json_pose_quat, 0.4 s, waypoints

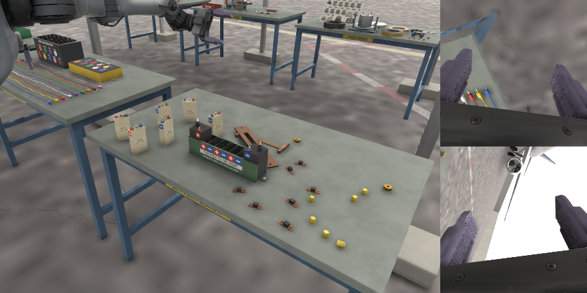R 345 -809 414, -77 -63 -7, 31 -46 83, 94. L 578 -52 289, 0 0 -100, 0 100 0, 94. Base. Camera -808 -280 660, 78 -35 -52, -40 -91 1
{"right": {"position": [0.345, -0.809, 0.414], "rotation": [0.508, 0.722, -0.109, -0.457], "gripper": 0.094}, "left": {"position": [0.578, -0.052, 0.289], "rotation": [0.000, 0.000, 1.000, 0.000], "gripper": 0.094}, "base": [0.000, 0.000, 0.000]}

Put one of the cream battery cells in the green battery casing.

{"right": {"position": [0.344, -0.798, 0.334], "rotation": [0.315, 0.888, -0.140, -0.304]}}
